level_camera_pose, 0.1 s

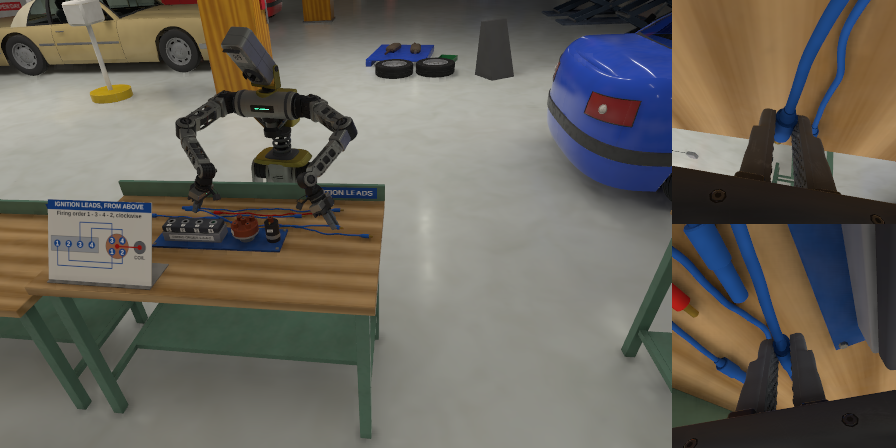R -654 937 1591, -43 90 11, -33 -5 -94, 12. L -59 939 1416, 45 87 -22, 35 6 94, 15. Base. Camera 1013, -3 55 83, 100 6 0
R337734648457590511467495406012 L485735604545587478535506594015 B500500500

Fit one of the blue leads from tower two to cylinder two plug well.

R340724646466594505460490409000 L482724605536591478525513596000
